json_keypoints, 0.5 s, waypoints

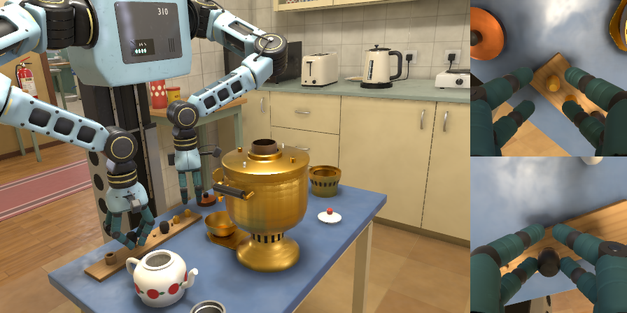R 270 -244 56, 0 1 -100, -33 -95 0, 6, tips 19 -11 131, 19 11 131, -19 18 131, -19 -18 131. L 237 -32 70, 0 0 -100, 77 -64 0, 28, tips 19 22 131, 19 -22 131, -19 -22 131, -19 22 131. Base. Camera 910 -619 476, -62 72 -33, 77 64 -6
{"right": {"points": [270.7, -244.7, 175.8, 274.5, -231.8, 55.9, 266.1, -256.1, 55.8], "thumb": [18.6, -10.9, 131.1], "index": [18.6, 11.0, 130.9], "middle": [-18.6, 18.0, 130.8], "ring": [-18.6, -17.7, 130.6]}, "left": {"points": [236.7, -32.3, 189.8, 255.0, -47.4, 69.8, 218.4, -17.1, 69.8], "thumb": [19.0, 22.0, 131.3], "index": [18.6, -21.8, 131.2], "middle": [-18.6, -21.8, 131.1], "ring": [-18.6, 21.9, 131.2]}, "base": [0.0, 0.0, 0.000]}

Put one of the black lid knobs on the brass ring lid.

{"right": {"points": [376.1, -197.2, 325.0, 374.8, -184.3, 205.0, 377.7, -210.0, 205.0], "thumb": [18.6, -11.4, 131.0], "index": [18.6, 10.6, 130.8], "middle": [-18.6, 0.8, 124.5], "ring": [-18.6, -0.5, 124.2]}, "left": {"points": [237.1, -31.7, 190.4, 255.4, -46.8, 70.4, 218.9, -16.5, 70.4], "thumb": [18.9, 22.1, 131.4], "index": [18.6, -22.1, 131.3], "middle": [-18.6, -22.1, 131.1], "ring": [-18.6, 22.2, 131.3]}, "base": [0.0, 0.1, 0.000]}
